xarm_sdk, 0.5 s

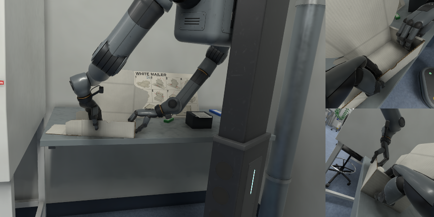R 432 -8 832, 32 30 -90, 67 60 44, 9, tips 14 33 123, 25 59 124, 6 58 123, -14 61 121. L 515 147 846, -33 5 -94, -58 77 25, 0, tips 18 -40 122, 24 -55 122, 6 -54 122, -13 -53 121. Base. Camera -470 831 1224, 64 -74 -22, -74 -67 8
right.set_servo_cartesian([432.4, -8.1, 831.6, 153.7, -0.7, 132.1])
right.set_gripper_position(80)
right.move_thumb(14.0, 33.0, 123.4)
right.move_index(24.6, 58.9, 123.7)
right.move_middle(5.6, 58.4, 123.4)
right.move_ring(-13.9, 61.4, 120.7)
left.set_servo_cartesian([514.7, 146.8, 846.2, 165.1, -13.1, -139.4])
left.set_gripper_position(0)
left.move_thumb(18.0, -39.7, 121.7)
left.move_index(24.3, -54.8, 122.3)
left.move_middle(5.6, -54.4, 121.7)
left.move_ring(-13.1, -53.3, 120.8)
base.move(0.0, 0.0, 0.0)

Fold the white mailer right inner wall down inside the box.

right.set_servo_cartesian([433.2, -8.9, 827.2, 154.1, -0.5, 132.5])
right.set_gripper_position(95)
right.move_thumb(14.0, 31.7, 123.4)
right.move_index(24.6, 60.1, 123.9)
right.move_middle(5.6, 59.9, 123.5)
right.move_ring(-13.9, 62.4, 120.8)
left.set_servo_cartesian([513.6, 146.1, 834.4, 164.6, -13.4, -139.6])
left.move_thumb(20.3, -64.2, 109.9)
left.move_index(23.2, -42.9, 117.8)
left.move_middle(5.6, -51.5, 120.9)
left.move_ring(-13.1, -52.3, 119.8)
